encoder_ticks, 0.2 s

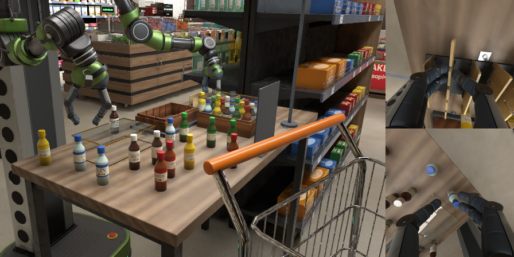R joints 22 -6 116 27 -93 124, 422 -322 1004, -12 -10 -99, -76 -63 16, 32, tips 0 -25 146, 12 24 147, -12 24 147. L joints 46 20 65 32 -73 119, 465 548 892, -14 -9 -99, 97 -20 -12, 1, tips 0 11 146, 12 -7 148, -12 -7 148. Torso joints 788. Base. Camera 1004 -1033 1283, -35 88 -32, 93 37 3
2293,1985,3366,2353,986,3462,32,0,-25,146,12,24,147,-12,24,147,2574,2273,2787,2416,1217,3397,1,0,11,146,12,-7,148,-12,-7,148,788,0,0,2048

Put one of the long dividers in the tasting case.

2293,1985,3365,2354,986,3462,32,0,-25,146,12,24,147,-12,24,147,2573,2266,2824,2412,1192,3415,0,0,-7,136,12,7,140,-12,7,140,788,0,0,2048
